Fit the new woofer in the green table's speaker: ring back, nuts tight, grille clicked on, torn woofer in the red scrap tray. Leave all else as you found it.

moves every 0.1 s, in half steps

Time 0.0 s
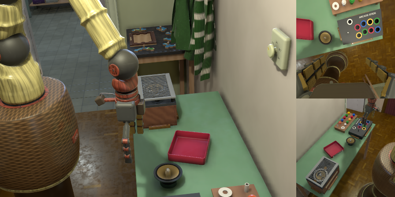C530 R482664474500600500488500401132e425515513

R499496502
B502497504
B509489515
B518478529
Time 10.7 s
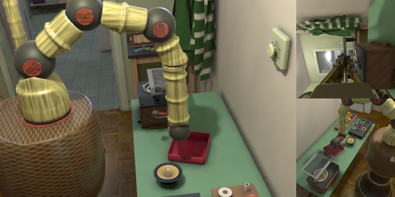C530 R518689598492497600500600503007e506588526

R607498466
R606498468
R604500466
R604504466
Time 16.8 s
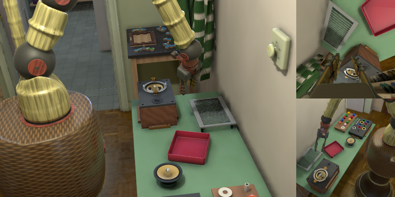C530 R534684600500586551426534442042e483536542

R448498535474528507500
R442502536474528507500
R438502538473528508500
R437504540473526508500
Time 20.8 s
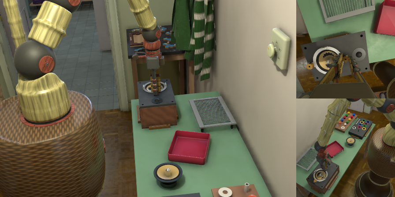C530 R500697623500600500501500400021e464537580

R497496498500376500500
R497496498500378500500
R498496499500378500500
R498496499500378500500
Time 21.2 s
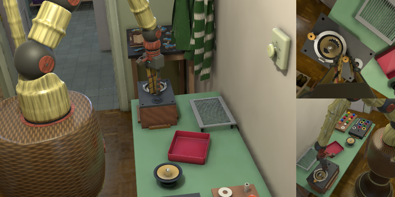C530 R500697623500600500575500434021e464537580

R497496501500378500500
R496496499500378500500
R496494499500376500500
R496496499500376500500
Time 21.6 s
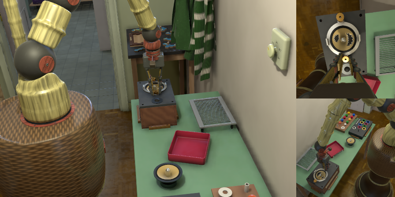C530 R500697623500600500599500511021e464537580

R496496499500378500500
R496496499500378500500
R496496499500378500500
R496496499500376500500
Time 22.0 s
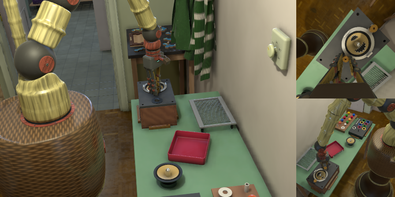C530 R500697623500600500559500580021e464538580

R496496499500376500500
R496496499500378500500
R496496499502378501510
R494496498502378501500
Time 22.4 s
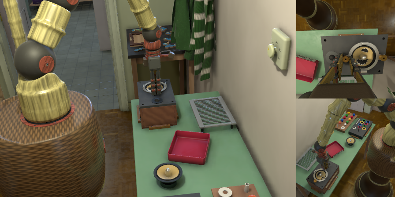C530 R500697623500600500480500598021e464538580

R494496498500384500500
R497496498500424500500
R501494498502468501500
Re513498513
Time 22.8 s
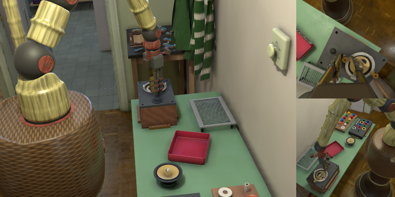C530 R499696623500600500440500580031e464538580

R499496497
hold
hold
Re509498516
Re509498516
Re509498516
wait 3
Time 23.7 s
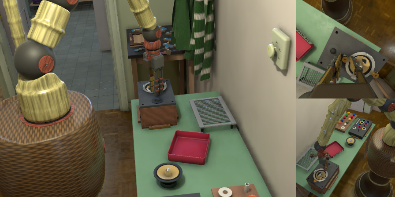C530 R499696623499600500440499580031e464538579

Re509498516
R498496496
hold
Re509498516
Re509498516
Re509498516
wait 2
R499496497499542497500
R501496498498586499500
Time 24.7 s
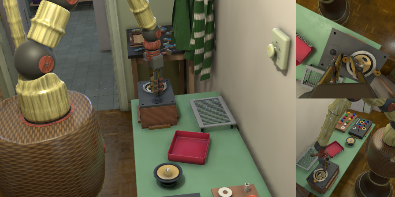C530 R500696623500600500455500589031e464538579

R498496499500612500500
R498496499500614500500
R499496497500614500500
R499496497500612500500
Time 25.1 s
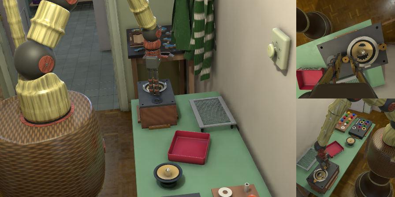C530 R500696623500600500531500595031e464538579

R499496497500612500500
R497496498500612500500
R497496498500614500500
R497496498500614500500
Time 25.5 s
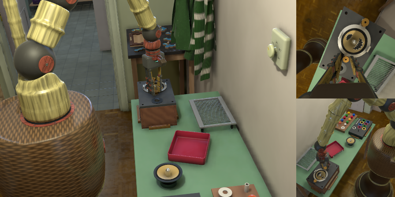C530 R499696623500600500589500546031e464538579

R499496497500614500500
R499496497500612500500
R499496497500612500500
R499496497500614500500
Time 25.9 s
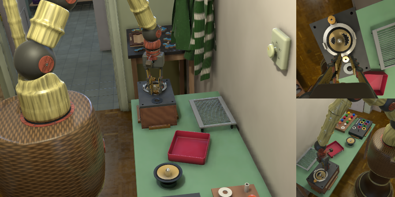C530 R500696623500600500596500470031e464538579

R497496498500614500500
R497498498500614500500
R498498499500612500500
R499496497500612500500
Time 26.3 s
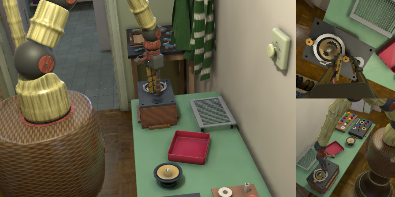C530 R500696623500600500547500412031e463538579

R499496497500614500500
R499496497500614500500
R499496497500614500500
R498496499500612500500
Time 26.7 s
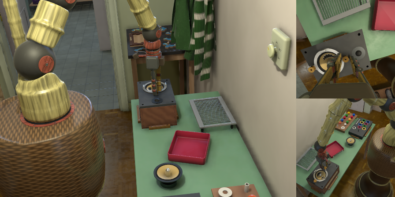C530 R500696623500600500471500404031e464538579

R497496498501612498500
R497496498501612498500
R498496496500614500500
R499496497500614500500
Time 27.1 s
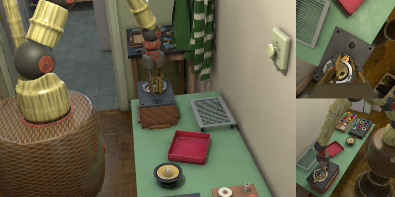C530 R500696623500600500412500452031e463538579

R499496497500614500500
R497496498500612500469
R497496498500612500500
R497496498500606500500
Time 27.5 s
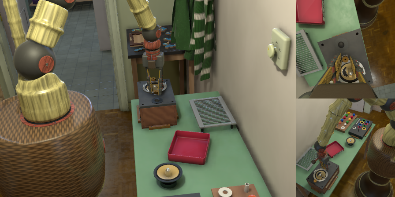C530 R500696623500600500404500527031e463538579

R499496497501570498500
R499496497501530498500
hold
hold
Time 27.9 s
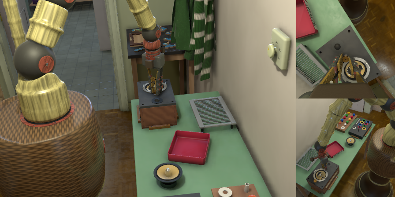C530 R500696623500600500412500548021e463538578

hold
hold
R498496499500456500500
R498496499500414500500
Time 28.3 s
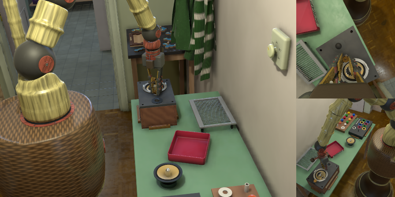C530 R500696623500600500405500531021e463538579

R498496499500388500500
R498496499500388500500
R498496499500386500500
R498496499500386500500
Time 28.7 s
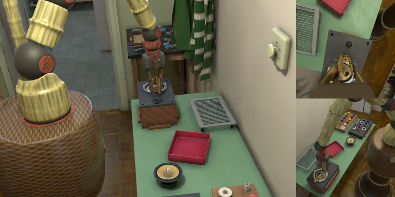C530 R500696623500600500410500455021e463538578

R498496499500386500500
R497496498500388500500
R497496498500388500500
R497496498500386500500
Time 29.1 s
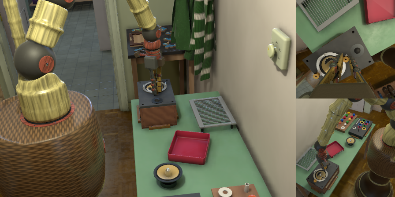C530 R500696623500600500467500405021e463538578

R497496498500386500500
R497496498500386500500
R497496498500388500500
R497496498500388500500
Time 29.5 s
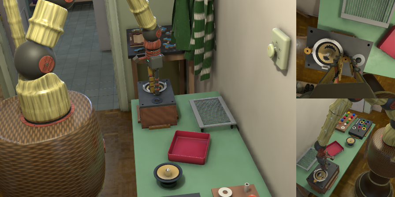C530 R500696623500600500543500410021e463538578

R497496498500386500500
R497496498500386500500
R497496498500386500500
R497496498500388500500
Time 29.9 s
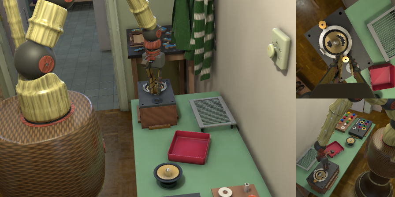C530 R500696623500600500594500467021e463539578

R497496498500388500500
R497496498500386500500
R497496498500386500500
R498496496500386500500
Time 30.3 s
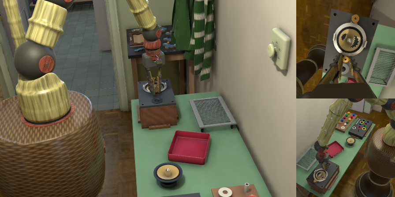C530 R500696623500600500591500542021e463539578

R498496496500386500500
R498496496500386500500
R498496496500388500500
R498496496500388500500
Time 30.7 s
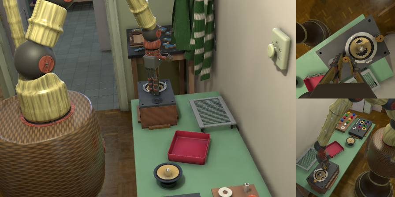C530 R500696623500600500535500594021e463539578

R498496496500386500500
R498496496500386500511
R499496497500386500500
R499496497500394500500
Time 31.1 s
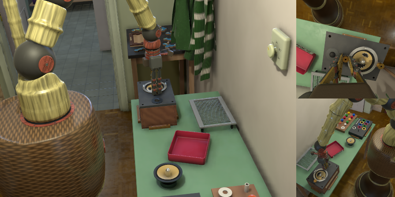C530 R500696623500600500458500591021e462539578

R498496499500430500500
hold
hold
hold
R498496496
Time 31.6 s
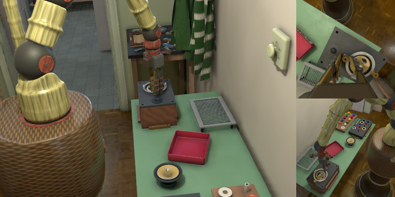C530 R500696623500600500440500580032e462539578

hold
hold
hold
R498498499501546498500
R498498499501592498500
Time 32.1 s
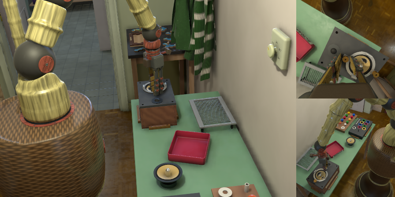C530 R500696623500600500448500585032e462539578

R498496496500618500500
R499496497502620501500
R499496497502622501500
R499496497500622500500
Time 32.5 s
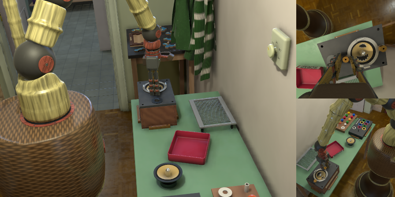C530 R500696623500600501527499596032e462539577

R498494499500620500500
R498496499500620500500
R498496499500622500500
R499496497500622500500
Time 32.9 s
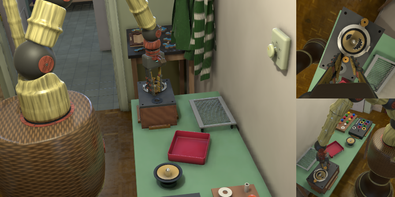C530 R500696623500600500590500544032e462539577

R498496496500620500500
R498496496500620500500
R498496499500622500500
R498496499500622500500
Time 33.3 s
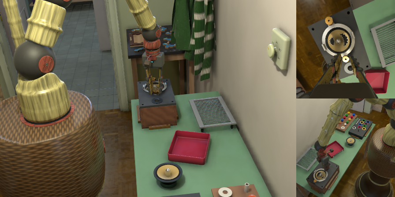C530 R500696623500600500593500464032e462539577

R498498499500620500500
R498498496500620500500
R499496497502622501500
R499496497502622501500
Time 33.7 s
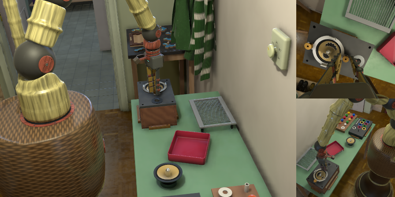C530 R500696623500600500536500407032e462539577

R499496497500622500500
R498496496500620500500
R497496498500620500500
R497496498500620500500
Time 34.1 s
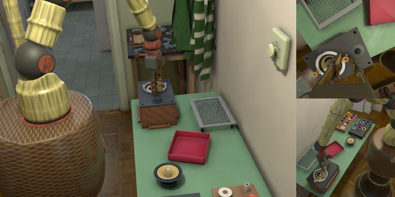C530 R500696623500600500455500411032e462539577

R498496499500622500500
R499496497500622500500
R499496497500622500500
R498496496500620500468
